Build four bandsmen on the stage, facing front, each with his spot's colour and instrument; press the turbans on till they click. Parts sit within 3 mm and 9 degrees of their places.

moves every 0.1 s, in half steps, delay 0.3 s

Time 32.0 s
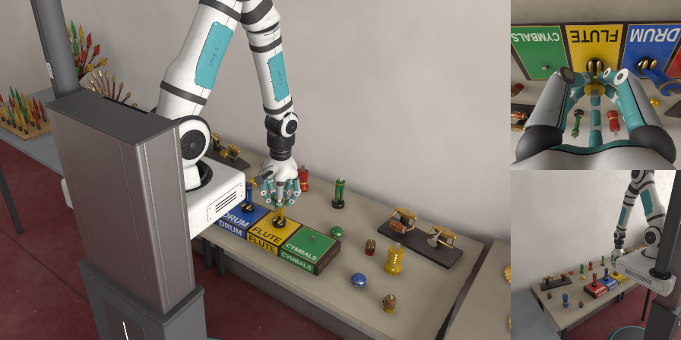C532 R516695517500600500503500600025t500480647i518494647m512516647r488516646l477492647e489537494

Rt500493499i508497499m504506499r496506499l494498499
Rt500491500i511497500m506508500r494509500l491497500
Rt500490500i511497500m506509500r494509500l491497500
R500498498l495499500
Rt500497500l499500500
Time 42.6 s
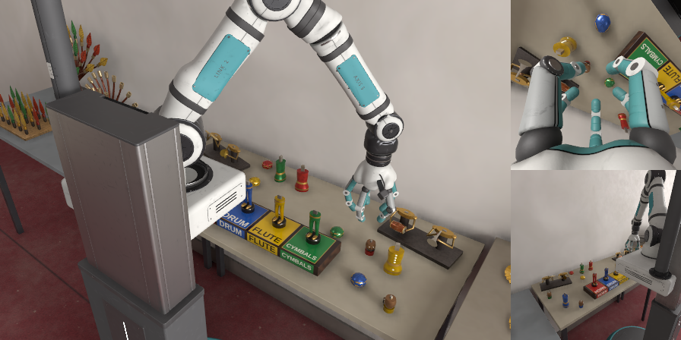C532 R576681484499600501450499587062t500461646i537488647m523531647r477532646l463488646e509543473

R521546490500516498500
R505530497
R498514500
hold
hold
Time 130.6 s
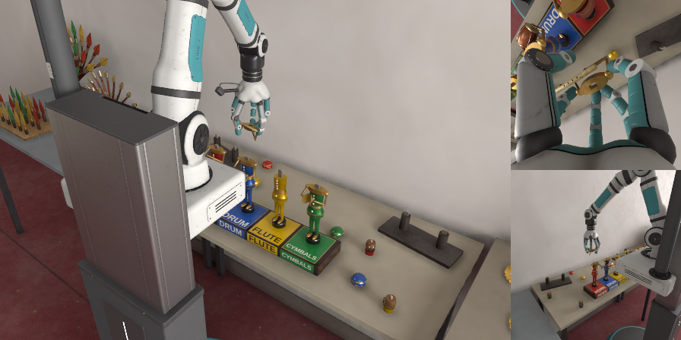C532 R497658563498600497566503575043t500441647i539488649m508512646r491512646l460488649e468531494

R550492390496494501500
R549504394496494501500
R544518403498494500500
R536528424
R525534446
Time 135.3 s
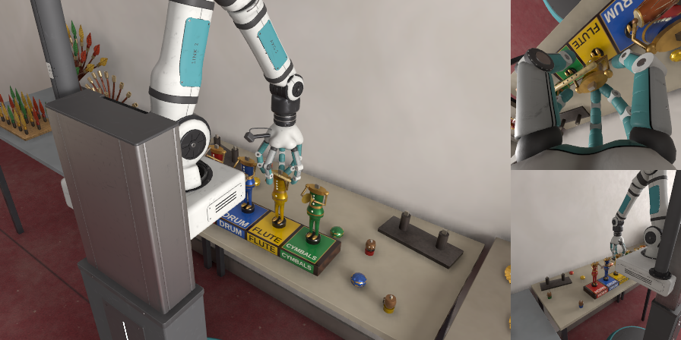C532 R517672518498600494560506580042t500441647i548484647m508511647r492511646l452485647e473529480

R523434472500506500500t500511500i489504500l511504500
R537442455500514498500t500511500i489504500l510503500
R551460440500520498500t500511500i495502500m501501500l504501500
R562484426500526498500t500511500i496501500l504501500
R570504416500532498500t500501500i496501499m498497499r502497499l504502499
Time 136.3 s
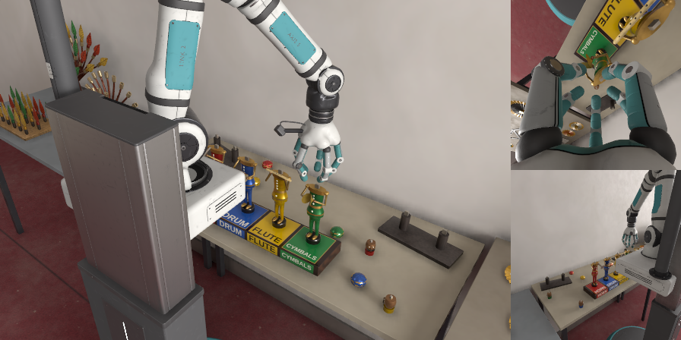C532 R540659493498600496582504557040t500466645i524492644m514520644r486520644l476492644e469527470

R573556412499536496500t500501500
R571562414501536496500
R568568417501536496500
R565574420500536498500
R562580424500534498500
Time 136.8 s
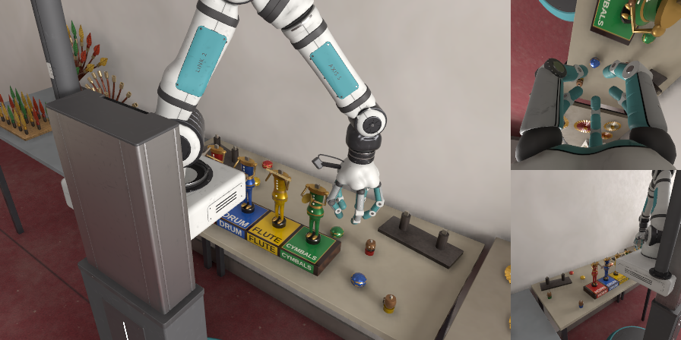C532 R560672469499600498596502526049t500467646i530490646m519526646r481526646l469490646e491533468

R559588431500534498500
R551592440500532498500
R534586457499522496500
R520576474499512496500
R509554490498506498500
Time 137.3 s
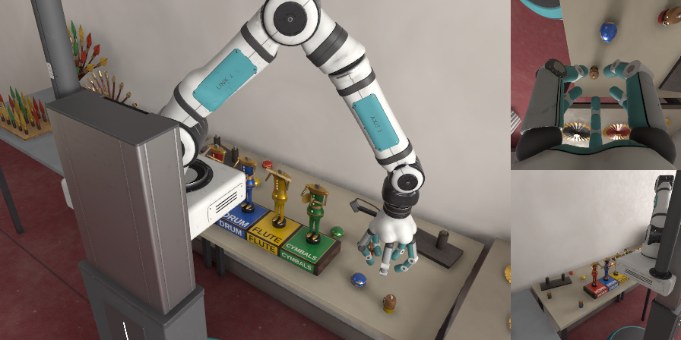C532 R578694448498600500600502493049t500467646i531490646m519526646r481526646l469490646e515548458

R502534498
R500516502
hold
hold
hold
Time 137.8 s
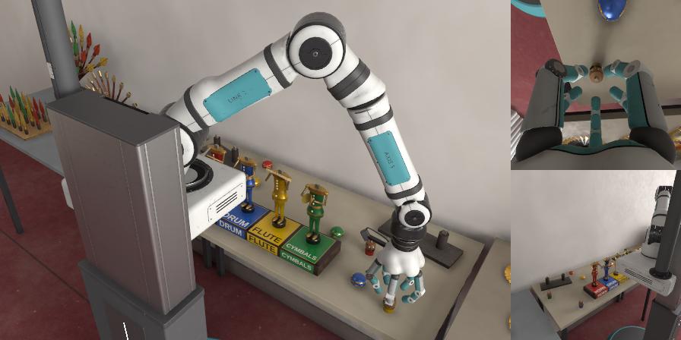C532 R583710443500600500599500485049t500467646i531490646m519526646r481526646l469490646e527562453

hold
R496498501
hold
R496498501
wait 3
R500506502502492500500t500503500i498501500m499498500r502498500l503501500
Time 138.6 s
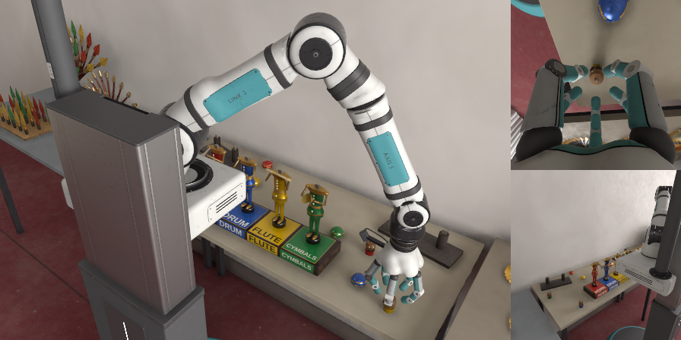C532 R582710443500600500599500485049t500467646i531490646m519526646r481526646l469490646e527562453

R500514502502484500500t500504500i496501500m498497500r502497500l504501500
R498520500500484500500t500504500r502497500l505501500
R500522500500484500500t500504500i496501500m498497500r502497500l505501500
R500520502500488500500t500504500i496501500m498497500r502497500l505501500
R498516502500492500500t500504500i496501500m498497500r502497500l505502500
R496510499t500504500i496502500m498497500r503497500l505502500
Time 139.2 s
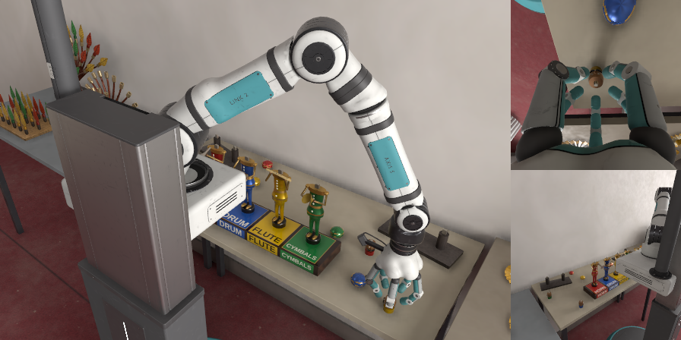C532 R582713443500600500600500494043t500471646i528491646m518524646r483524646l472491647e528564452

R496504499t500504500i496502500m498497500r503497500l505502500
R498500500t500504500i496502500m497497500r503497500l505502500
Rt500504500i496501500m497497500r502496500l505502500
Rt500504500i495501500m497496500r502496500l505502500
Rt500504500i500499500m499498500r503496500l501500499
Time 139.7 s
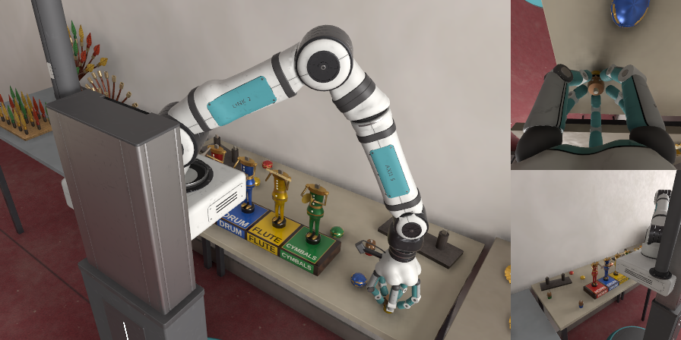C532 R582717443499600501600501501032t500477646i523493646m515520646r486520646l479493647e530568452

Rt500505498i492502496m496493496r505494496l509503495
Rt500510494i483505491m490487491r510487491l517505490
Rt500515490i477508486m486482486r513482486l523507485
R498496502l522507486
R498482502t500514492m487483488r512484488
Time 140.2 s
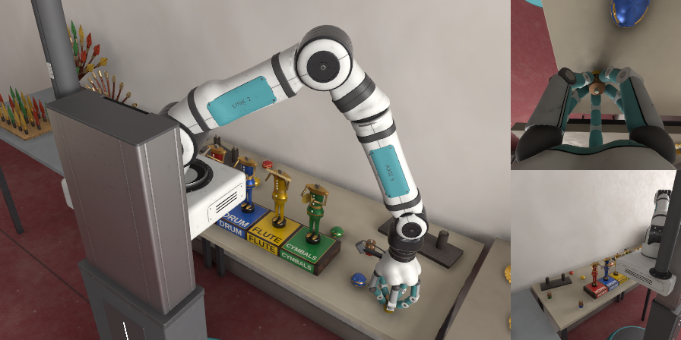C532 R582717443499600501600501500025t500481647i521493647m513518647r488517647l482494647e530568452

R497464503500498498500
R490438510500490500500
R481412518500482500500
R470398532500470500500
R457394544500458500500
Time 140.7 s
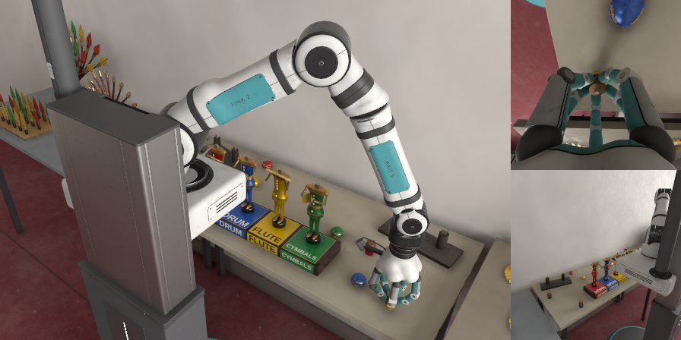C532 R582714443500600501600500501023t500482646i520494646m512517646r489516646l483495646e529565452

R449398554500452500500
R443404561500452502500
R440410566500452502500
R437416572502452500500
R432422575502452500500
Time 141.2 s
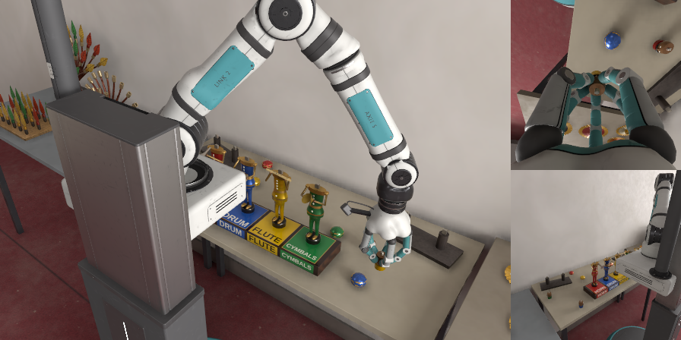C532 R573687453500600500595499532023t500482646i520494646m512517646r489516646l483495646e510544460

R429426576500452502500
R429432578500452502500
R428438582502452502500
R425444586502452502500
R423450587502452502500
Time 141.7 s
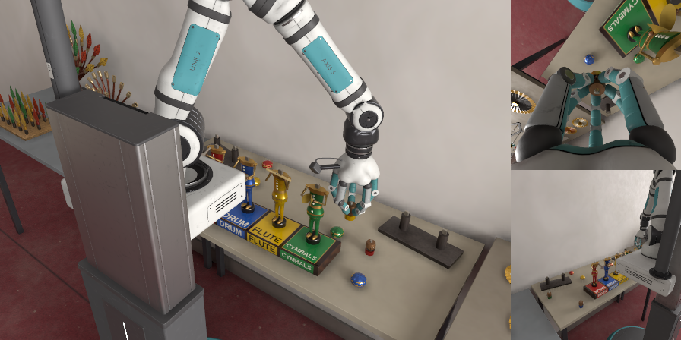C532 R555665473500600500570500571023t500482646i520494646m512517646r489516646l483495646e483530467

R420460589502452502500
R420470589502452502500
R426486584502458500500
R433504577502464500500i478506486m486484488r513485488l521506487
R445524563502476502500
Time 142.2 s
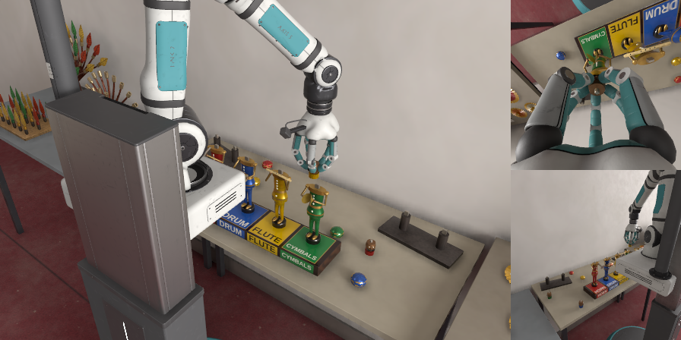C532 R534650497500600499531501595023t500482646i520494646m512517646r489516646l483495646e459526466

R460538548502486502500
R479538528
R494530509
R500516500
hold
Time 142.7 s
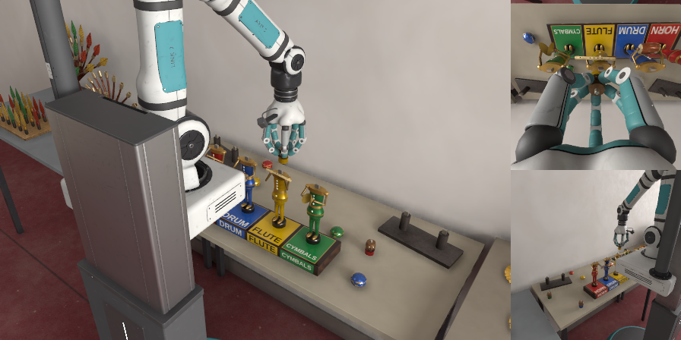C532 R517653516500600499502501600023t500482646i519494646m512517646r489516646l483495646e457526466

hold
hold
R500498500
hold
R503500497
R503502495500500502500
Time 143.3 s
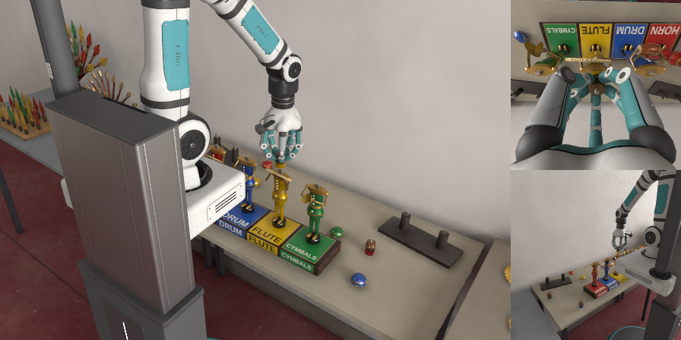C532 R516657517500600500502500600023t500482646i519494646m512517646r489516646l483495646e460526468

R503506497
R502512498
R500516498
R498516498
R500514500
R500512500
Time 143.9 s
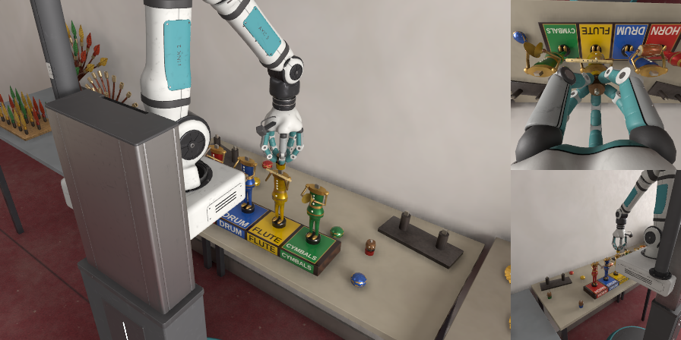C532 R517659517499600500502500600023t500482646i519494646m512517646r489516646l483495646e461526469

R500508498
R500506498
hold
hold
hold
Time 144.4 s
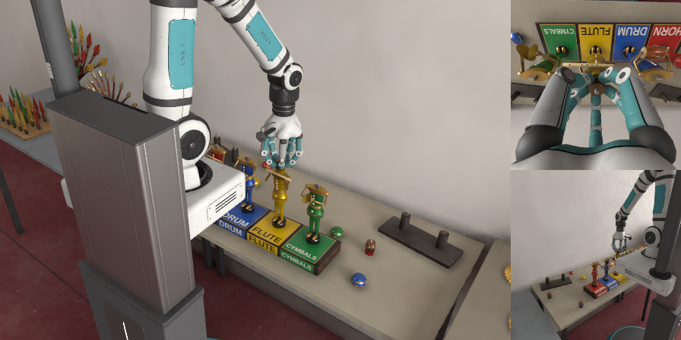C532 R516662517499600499502501600023t500482646i519494646m512517646r489516646l483495646e464526472

Rt500507496i488503494m493491494r507492494l511503494
Rt500499500i499500500m500499500r500499500l501500500
Ri501500500m500501500r500501500l499500500
hold
Rt500500499i500500499m500501499r500501499l500500499
Rt500499500i500500499l499500500
Rt500495500i504498500m503504500r497504500l495498500
Rt500489500i509497500m506508500r494508500l488496499
Rt500489501i510496501m506509501r493509501l488496500
Ri507498501m504505501r496506501
Rm501502501r498503501l496499501
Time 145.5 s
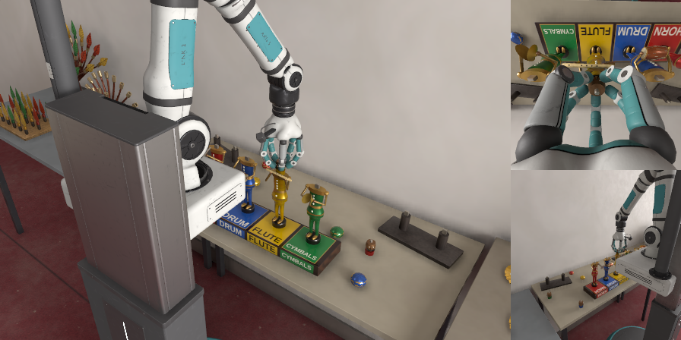C532 R516663517499600500502500600029t500478646i522493646m514519646r487518646l480494646e464526472

Ri501500500
R500492498
R500480498
R505460495
R514442493500498500500
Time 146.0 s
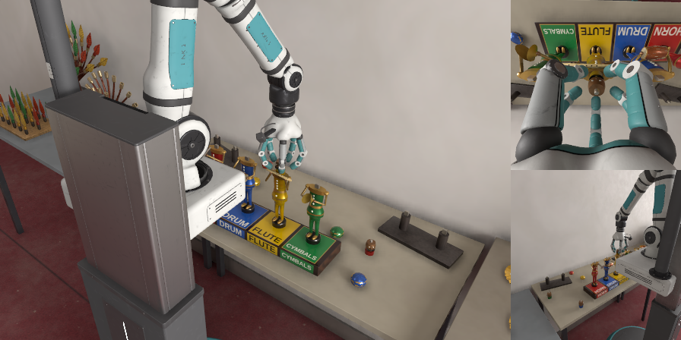C532 R516663517499600500502500600050t500467647i531490647m519527647r481526647l469490647e464526472

R536446486500496500500
R563466475500492500500
R589488469500486500500
R606506465500482500500
R611522462500480500500
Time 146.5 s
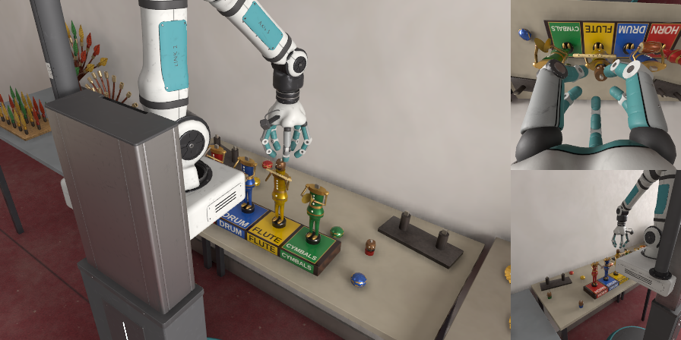C532 R520652515499600500500500600050t500467647i532490647m519527647r481527647l468490647e458526467

R609534461500480498500
R605546462498482498500
R600558465498480498500
R591572467500480498500
R581584469500480498500
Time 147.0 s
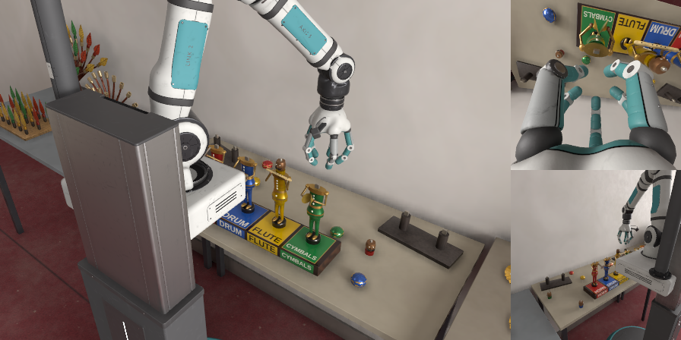C532 R548655506498600501484499599050t500467647i532490647m519527647r481527647l468490647e476528474

R571594475501480496500
R558602480501482496500
R545608484498482498500
R534610487498482498500
R520602492500484498500
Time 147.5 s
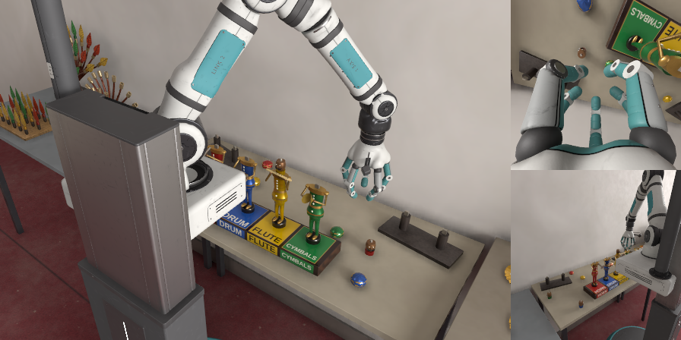C532 R573676498499600500466499594050t500467647i532490647m519527647r481527647l468490647e504541478

R509586498501490496500
R502564500501496496500
R498542500500498498500
R498524500
R498508500
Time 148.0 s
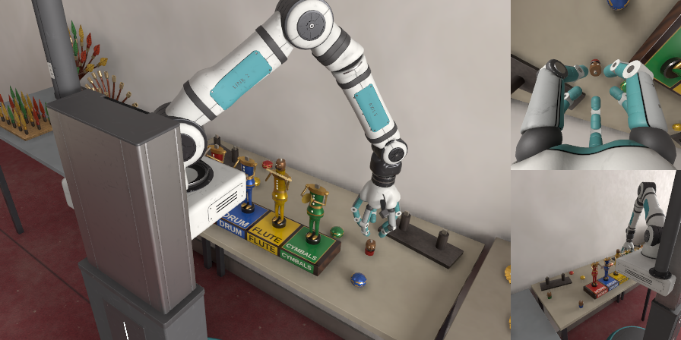C532 R581704495499600500453500588050t500467647i532490647m519527647r481527647l468490647e523559481

hold
hold
hold
R498506500500498500500t500502500i498500500m499498500r501498500l502501500
R498514502t500505500i495501500m497495500r503496500l505502500
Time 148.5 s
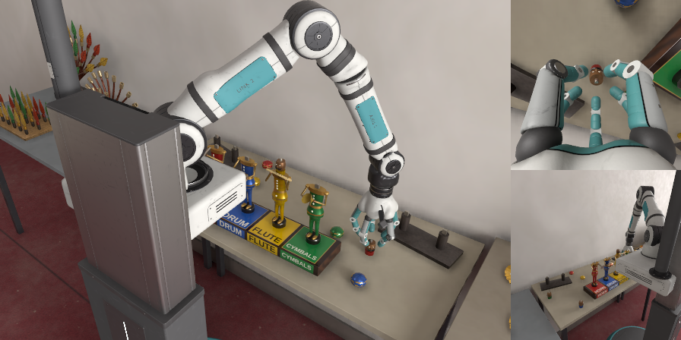C532 R582710495500600500452500588050t500467647i532490647m519527647r481527647l468490647e527563482

R498520502500496500500t500505500r503496500
R496520499t500505500i495502500m497495500r503496500l505501500
R496518499500498500500t500505500i495502500m496495500r503496500l505501500
R498514500t500505500i495502500m496495500r503496500l505501500
R498510500t500505500i495502500m496495500r503496500l505502500
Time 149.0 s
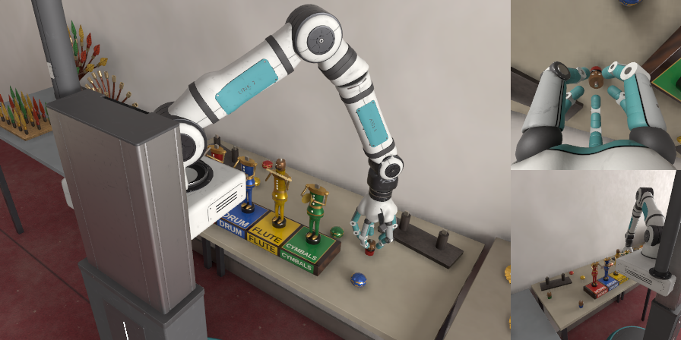C532 R581714495500600500450500586041t500472647i527491647m517523647r483523647l473491647e528565482

R498506500t500505500i495502500m496495500r503495500l505502500
Rt500505500i495502500m496495500r503495500l505502500
Rt500500499i494501500m499499500r504495500l506502500
Rt500502499i497500499m498496498r502498499l503501499
Rt500509496i490503494m492489493r507491494l510503494
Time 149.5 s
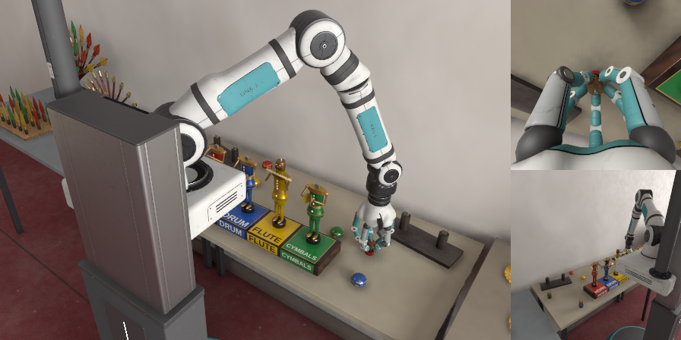C532 R581717495500600500449500586026t500479647i521494647m512517648r487518647l479493647e530568483

Rt500515493i482506488m487483488r511484488l518506488
Rt500518490i477508485m484479484r514480485l523508485
Ri478507486m485480485
R498494500t500516491r513481486
R498482500l521508486
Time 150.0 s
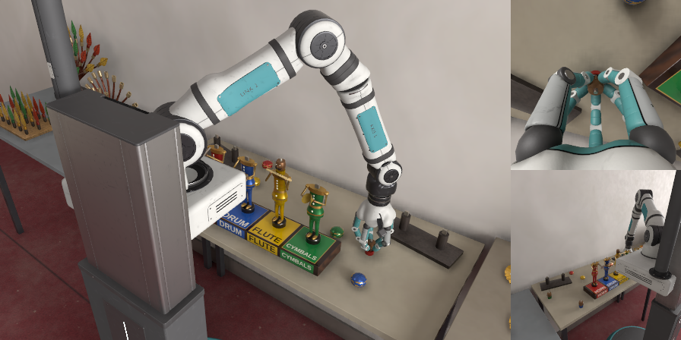C532 R581717495500600500449500586023t500480647i519494646m511515647r489516647l481494647e530568483

R497466503
R491440512500502500500
R482416525500504500500
R467402536500508500500
R449398544500512500500
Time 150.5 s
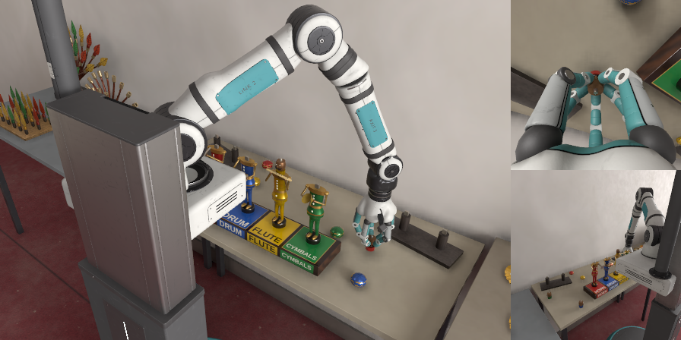C532 R581712496500600500450500586022t500481646i518495646m511515647r489516647l482494646e528565482

R436402549500514500500
R429410552500514502500
R424418553500514502500
R418422553500516500500
R413428556502516500500
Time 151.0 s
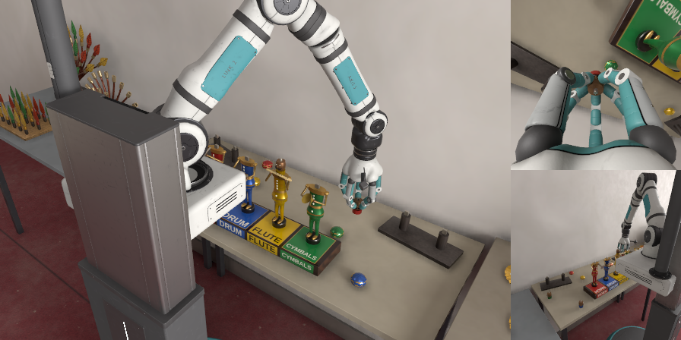C532 R569686507501600500458500591022t500481646i518495646m511515647r489516647l482494646e510546484

R409432555502514502500
R407438557500514502500
R405444558500514502500
R401452557502514502500i478505487l521508487
R397458557502514502500
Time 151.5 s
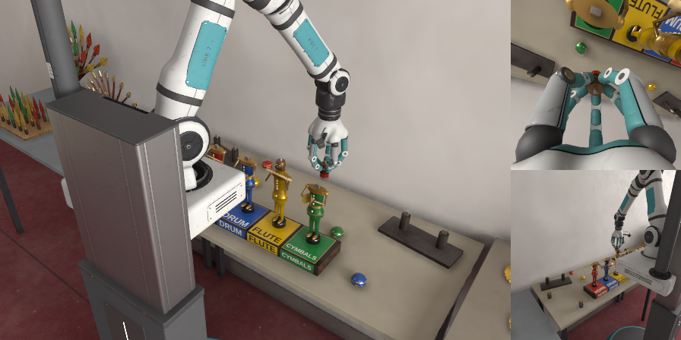C532 R545666523501600500472500596022t500481646i518495646m511515647r489516647l482494646e486533483

R395466558502514502500
R395474558502514502500
R389486555500516502500
R386496550500516502500
R384500541502514502500
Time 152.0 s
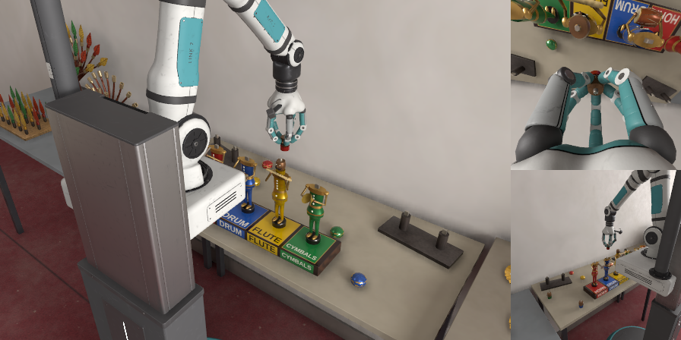C532 R517654539501600500485500599022t500481646i518494646m511515647r489516647l482494646e468527478

R382502533502514502500
R386504523502512502500
R398506518502508502500
R419506512
R443506508
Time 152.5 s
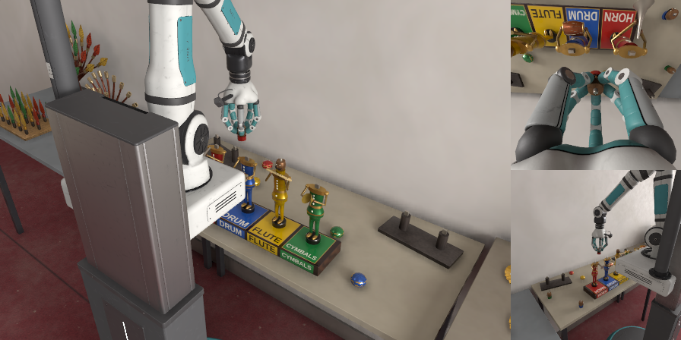C532 R485653551501600499499501600022t500481646i518494646m511515647r489516647l482494646e460526476

R469512503
R490516500m486480485r512480486l520509487
hold
hold
hold
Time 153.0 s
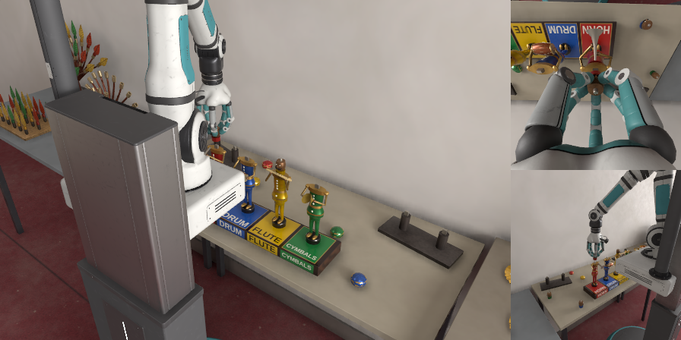C532 R468656553500600500502500600022t500481646i518494646m511515647r489516647l482494646e458526477

hold
hold
R503500497
hold
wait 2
R501502496500502500500
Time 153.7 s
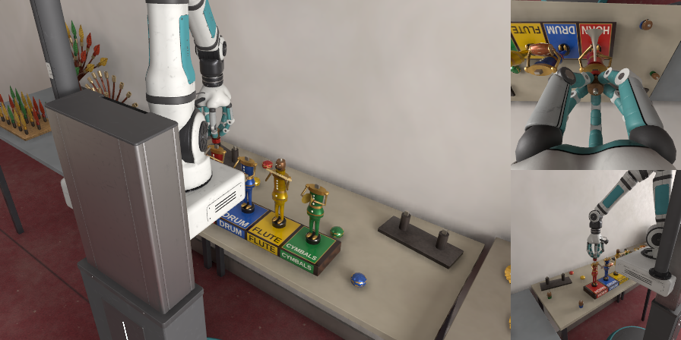C532 R468657553500600500502500600022t500481646i518494646m511515647r489516647l482494646e458527478

R501504496
R501508496
R501512496
R500512498
R500512498
R500512498
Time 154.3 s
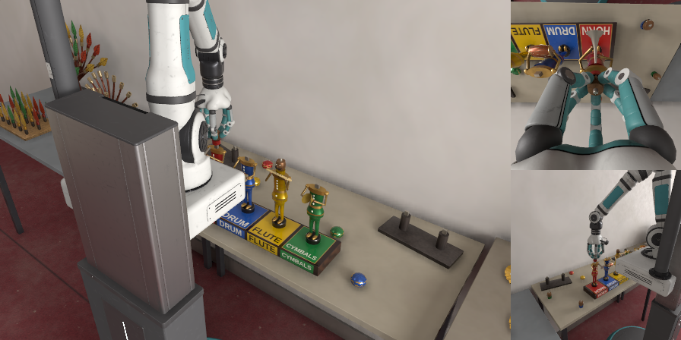C532 R468659553500600500503500600022t500481646i518494646m511515647r489516647l482494646e458527479

R502510498
R502508498
R500506498
hold
hold
